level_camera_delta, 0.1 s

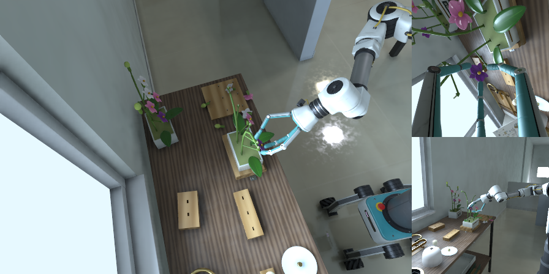R 111 854 412, -74 64 -21, 56 40 -73, 48, tips 0 -32 199, 21 13 199, -30 17 200. Base. Camera 1079, -9 88 47, 99 10 0

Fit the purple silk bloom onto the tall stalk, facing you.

R500503500500500500485t500501500i498499500m503498499 B500500500
